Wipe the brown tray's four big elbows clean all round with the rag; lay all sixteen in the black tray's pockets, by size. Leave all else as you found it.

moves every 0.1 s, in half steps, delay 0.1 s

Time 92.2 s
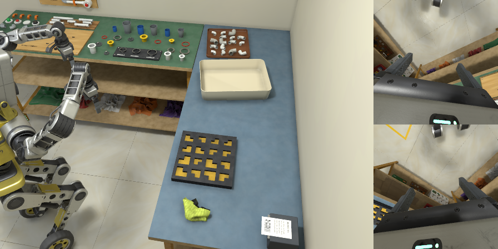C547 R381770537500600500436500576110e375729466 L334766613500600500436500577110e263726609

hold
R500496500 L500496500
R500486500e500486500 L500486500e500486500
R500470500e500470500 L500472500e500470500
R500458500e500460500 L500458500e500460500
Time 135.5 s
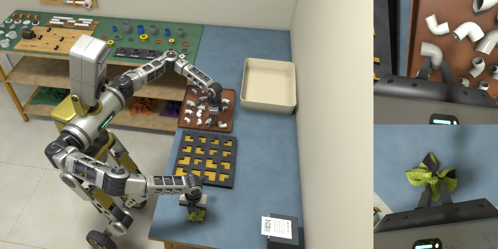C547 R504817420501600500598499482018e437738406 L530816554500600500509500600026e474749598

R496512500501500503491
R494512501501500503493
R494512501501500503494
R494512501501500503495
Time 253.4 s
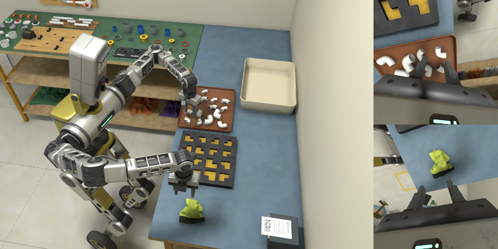C547 R495777419500600500598500482055e425715401 L499802561500600499418501557042e449751614

L507500617502520501500e432546519
L505500618503520499500e442536511
L505498618503520499500
L506502616502518501500
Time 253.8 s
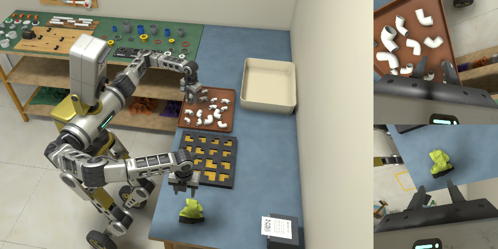C547 R495777419500600500598500482055e425715401 L500802586500600499427501569042e436759617

L505518595502516501500
L504532566501512498500e478512501
L504530535
L503520514
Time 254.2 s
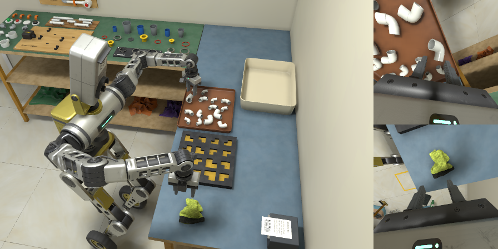C547 R495777419500600500598500482055e425715401 L501807601500600499434501575042e431762617

L501510503502500501500
hold
hold
hold
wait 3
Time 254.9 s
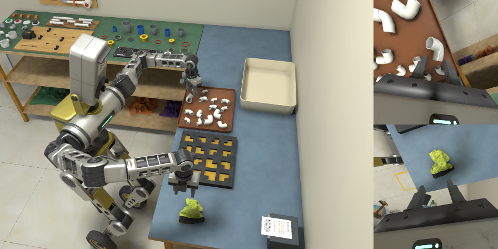C547 R495777419500600500598500482055e425715401 L501808602500600500434500575042e431761617

hold
L497496501496502491500
L494492501491506480500
L491490504486508470500
L487492506484510464500e424550486
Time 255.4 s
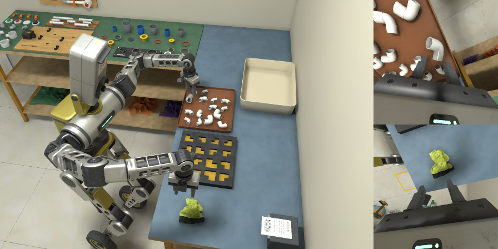C547 R495777419500600500598500482055e425715401 L500807602513599493437513577042e423765617

L485498505484510462500e418558477
L487504506484510462500e422556471
L488506504488510467500
L492508502490506475500e452522479
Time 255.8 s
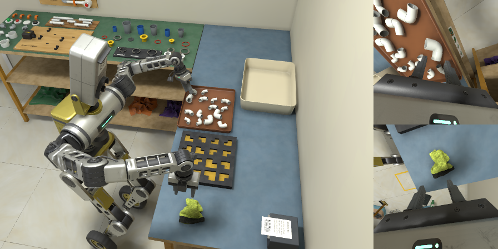C547 R495777419500600500598500482055e425715401 L497807603538591481450537578042e407777612

L501516498494504487500e474494496
L509524496e492476509
L513528494e500474512
L513528494e506484509
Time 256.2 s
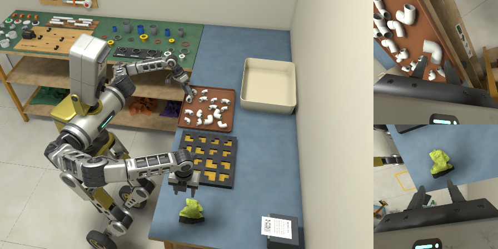C547 R495777419500600500598500482055e425715401 L498812603543588478454542578042e403774612

L510520495e505496503
L507512497
hold
L500502500500500500460
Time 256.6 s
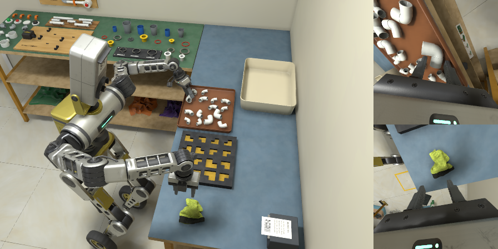C547 R495777419500600500598500482055e425715401 L500815602543588478454542578042e404773613

L500502500500500500460
L500500500500500500473
hold
L500498500
L500488500
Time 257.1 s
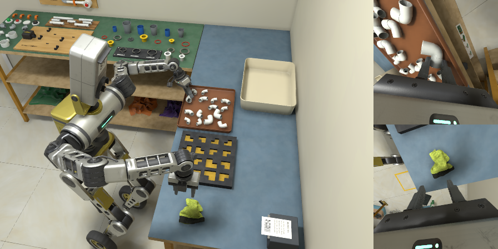C547 R495777419500600500598500482055e425715401 L500814602543588478454542578026e404773613

L500472500
L500448496e506490506
L503432488501498503500e514486508
L511440455500490507500e532480513
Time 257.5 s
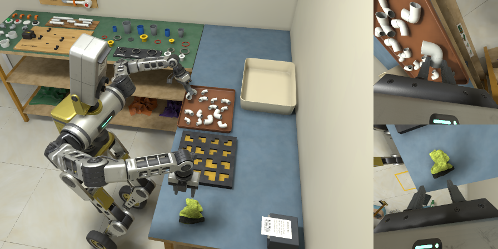C547 R495777419500600500598500482055e425715401 L500804601542588478453542578026e406771614

L522458419497484512500e552474518
L529480396497480517500e575468520
L529496384497478517500e592464515
L531502378497478517500e605456509
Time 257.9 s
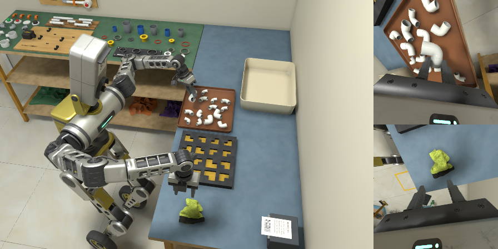C547 R495777419500600500598500482055e425715401 L505799580535592482439537570026e421764617

L529500377497476517500e618448500
L528500379498476518500e629442486
L525502379498476518500
L525500379499474516500
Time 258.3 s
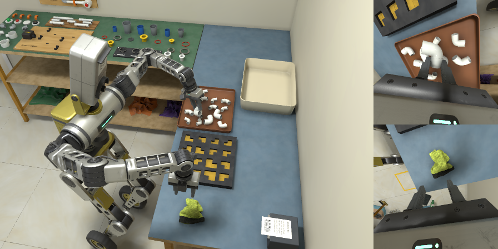C547 R495777419500600500598500482055e425715401 L511799554525596487423528558026e449751614

L523500378499474516500
L525500376499474516500
L525500376501474514500
L522500377502474515500
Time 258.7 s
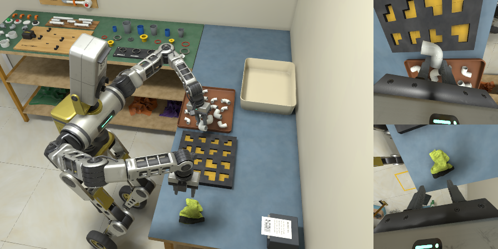C547 R495777419500600500598500482055e425715401 L516800527516598492411518542026e475737596

L520500376502474515500
L518498375503474514500e568470371
L517500377503474514500e553476368
L517504386504476512500e540494374
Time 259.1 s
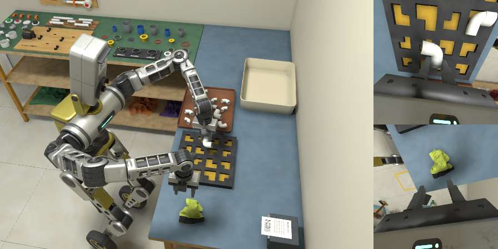C547 R495777419500600500598500482055e425715401 L520800501505600498403506523026e490731568

L512512401504480509500e528510390
L507518439501488506500e514512431
L503518476501496503500
L502512497
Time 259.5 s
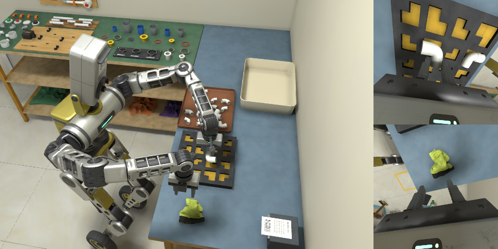C547 R495777418500600500598500482055e425715401 L521803487500600500401500514026e494732551

hold
hold
hold
L501514503
L502530504500498500500
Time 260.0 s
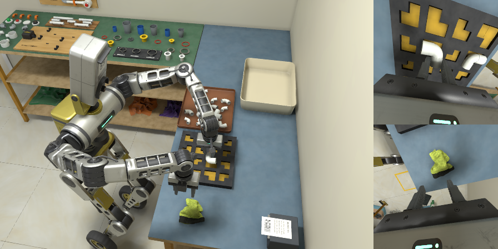C547 R495777419500600500598500482055e425715401 L522804487500600500401500514026e494733551

L501536503
L500532500
L500524500
L500516500
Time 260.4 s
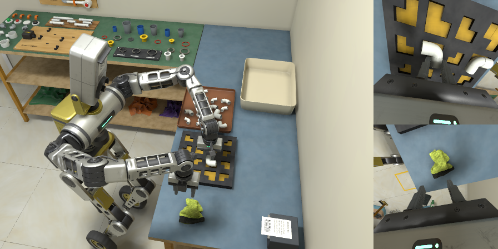C547 R495777419500600500598500482055e425715401 L522811487500600500401500513026e495737551

hold
L500502500498500499510
L500500500500500500508
L500500500500500500500
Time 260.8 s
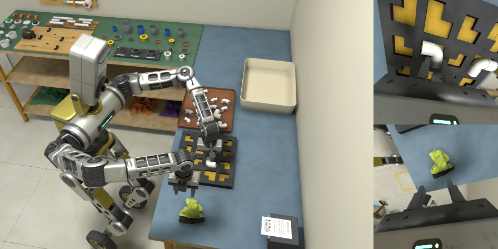C547 R495777419500600500598500482055e425715401 L522812487500600500401500513036e495737551

hold
L500498500500500500507
L500488500
L501472503500502500500
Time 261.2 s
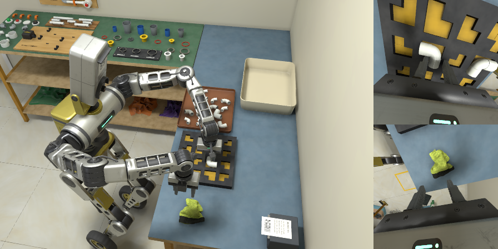C547 R495777419500600500598500482055e425715401 L522812487500600500401500513041e495737551

L500454519500510500500
L498444541500522500500
L498460576500542500500
L496486606500558500500
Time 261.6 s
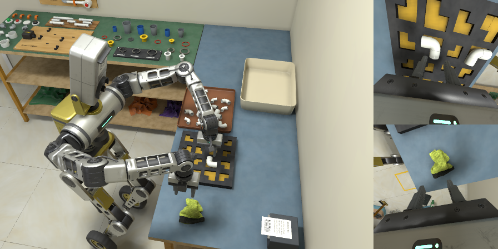C547 R495777418500600500598500482055e425715401 L522802493501600500403501525041e493733561

L496500620500566500500e465504606
L497500623500568500500
L495500622502568501500
L495500622502568501500
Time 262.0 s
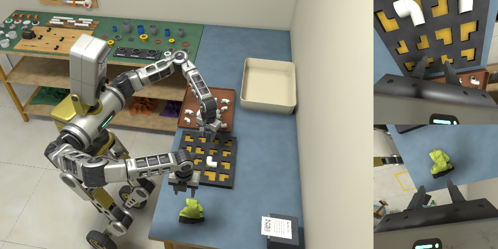C547 R495777418500600500598500482055e425715401 L521801519501600499426501567041e484735584

L497500623502568501500
L497504618502566501500
L497518597502556501500
L498530572502542501500
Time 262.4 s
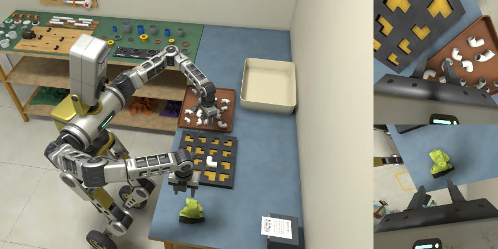C547 R495777419500600500598500482055e425715401 L520802544500600499466501594041e472741599

L499532539500522500500
L501524514500508500500
hold
L501504498
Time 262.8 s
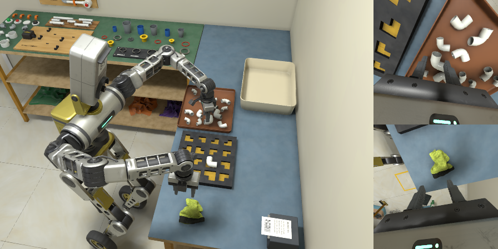C547 R495777419500600500598500482055e425715401 L520808552500600500480500598041e469743602

hold
L500500500
L500502500
L500512500
L500524500
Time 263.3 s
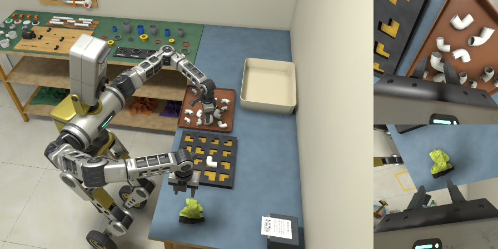C547 R495777419500600500598500482055e425715401 L520809552500600500480500598041e470743602

L499530502
L500530500
L500522500e506498494
L500512500e501494498
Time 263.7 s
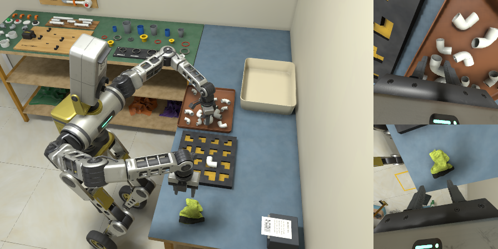C547 R495777419500600500598500482055e425715401 L520815552499600500480500598041e470743601

L500504500
L500502500500500500460
L500500500500500500460
L500500500500500500473
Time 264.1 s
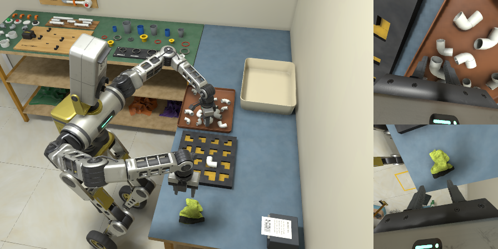C547 R495777419500600500598500482055e425715401 L520816552500600500480500598026e470743601

hold
L500498500
L500488500
L500472500
L501448498
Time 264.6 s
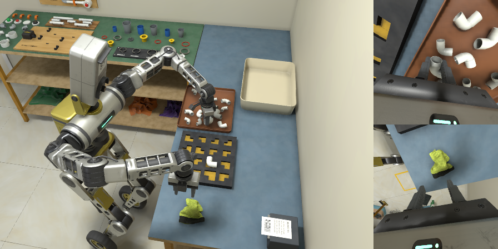C547 R495777419500600500598500482055e425715401 L520814552500600500480500598026e470743601

L502432489500496500500
L502438454500482500500
L505456419502468501500
L507478394502458501500
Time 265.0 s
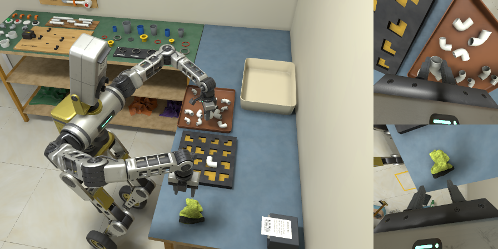C547 R495777419500600500598500482055e425715401 L521801545500600500471500596026e474739597

L508494380500454500500e560468422
L507502375498452499500
L508500376498450499500
L508500376500450500500
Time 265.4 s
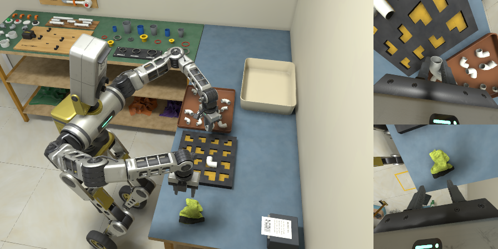C547 R495777419500600500598500482055e425715401 L522800520500600500441500581026e487734578

L508500376498450499500
L507500375498450499500
L508500376498450499500e522492384
L508500376500450500500
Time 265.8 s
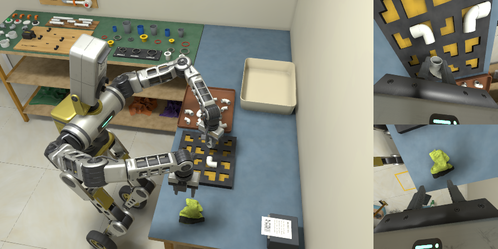C547 R495777419500600500598500482055e425715401 L524800493499600500415500553026e494732554

L507500378501452498500
L507506387499456497500
L506512403498462499500
L505518442498476499500
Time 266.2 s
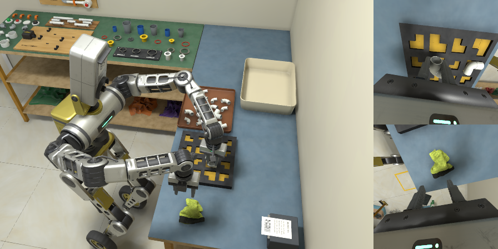C547 R495777418500600500598500482055e425715401 L525801468500600500402500522026e493735529

L502520478498490499500
L504512498
L502504501500500500500
hold
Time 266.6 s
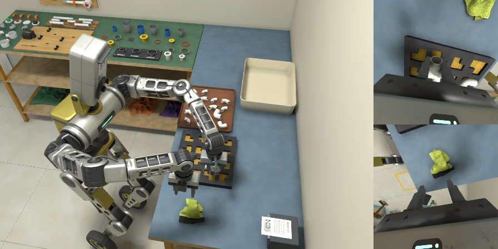C547 R495777419500600500598500482055e425715401 L526804462500600499401500514026e492737525

hold
L499514502
L499530502
L500538500
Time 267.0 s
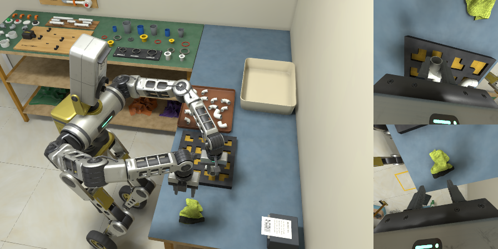C547 R495777419500600500598500482055e425715401 L525806462500600500401500514026e492738525

L501532498
L500524500
L500514500
L500508500
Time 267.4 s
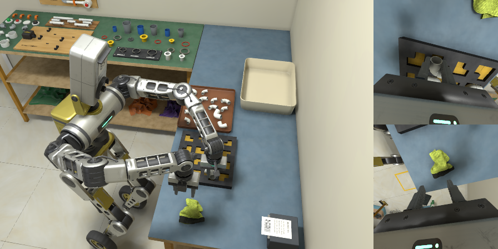C547 R495777419500600500598500482055e425715401 L525812462500600500401500514026e493741525

L500504500500500500510
L501502503500500500508
hold
hold
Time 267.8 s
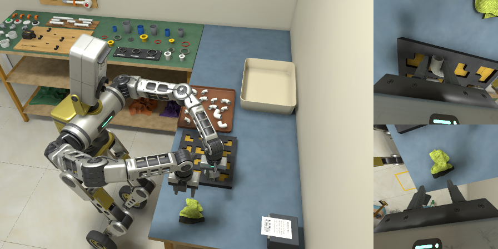C547 R495777419500600500598500482055e425715401 L525813462500600500401500514034e493741525

L500496500500500500508
L500486500
L501472503
L502452520500502500500
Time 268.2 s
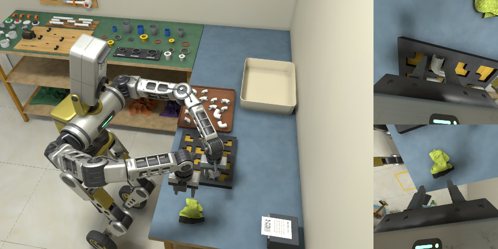C547 R495777419500600500598500482055e425715401 L525811463500600500401500514042e493740525

L503442544500504500500
L506460581500508500500
L510486610500510500500e507474603
L512498625502512501500
